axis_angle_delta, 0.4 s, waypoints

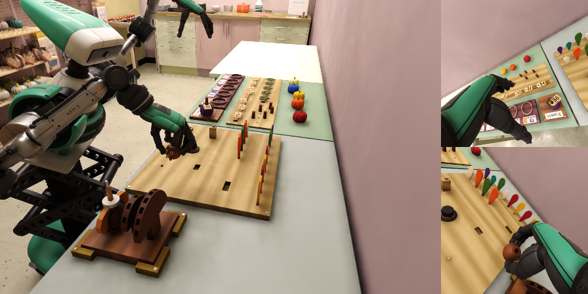R 493 -345 124, 1 1 -100, 100 9 1, 34, tips 15 23 124, 24 72 125, 6 72 125, -10 42 56, -22 42 51. L 520 196 312, 0 0 -100, -100 0 0, 96, tips 15 12 123, 21 -106 124, 4 -106 125, -13 -107 122, -28 -104 102. Base. Camera 600 -956 502, 2 86 -52, 100 -1 2

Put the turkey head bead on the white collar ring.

right position: -2.5 -3.4 1.3; rotation: -0.02 0.01 -1.00 17.8; gripper: 1.8; thumb: 0.1 1.5 -0.4; index: -0.1 -0.9 -0.2; middle: 0.0 -0.8 -0.2; ring: 0.0 -0.1 0.1; little: 0.1 -0.1 0.0
left position: 0.0 0.0 0.0
base: 0.0 0.0 0.0
